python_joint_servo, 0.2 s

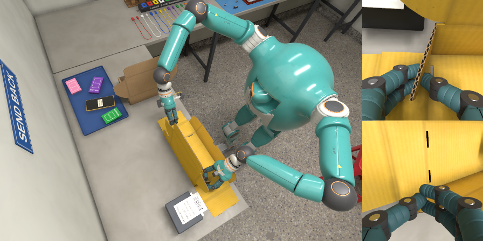R joints 134 58 -129 87 157 -44 -72, 567 -117 102, 5 49 -87, 3 87 49, 0, tips 0 -4 144, 12 4 146, -12 4 146. L joints 105 68 -99 120 -139 60 5, 564 186 26, 64 -2 -76, -2 -100 1, 0, tips 0 4 143, 12 -7 146, -12 -11 147. Torso joints 433. Base. Camera 793 280 956, -28 -40 -88, -87 50 5
right.servo_j([2.341, 1.004, -2.257, 1.512, 2.744, -0.774, -1.257])
right.gripper.move(0.000)
right.move_thumb(0.000, -0.004, 0.144)
right.move_index(0.012, 0.004, 0.146)
right.move_middle(-0.012, 0.004, 0.146)
left.servo_j([1.836, 1.195, -1.734, 2.099, -2.422, 1.047, 0.089])
left.gripper.move(0.000)
left.move_thumb(0.000, 0.004, 0.143)
left.move_index(0.012, -0.007, 0.146)
left.move_middle(-0.012, -0.011, 0.147)
torso.move(0.433)
base.move(0.000, 0.000, 0.000)

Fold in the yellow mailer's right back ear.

right.servo_j([2.248, 1.044, -2.153, 1.412, 2.742, -0.871, -1.335])
right.move_thumb(0.000, -0.002, 0.144)
right.move_index(0.012, 0.002, 0.146)
right.move_middle(-0.012, 0.003, 0.145)
left.servo_j([1.819, 1.179, -1.747, 2.067, -2.416, 1.032, 0.085])
left.move_thumb(0.000, -0.017, 0.131)
left.move_index(0.012, 0.012, 0.137)
left.move_middle(-0.012, 0.011, 0.136)
torso.move(0.431)
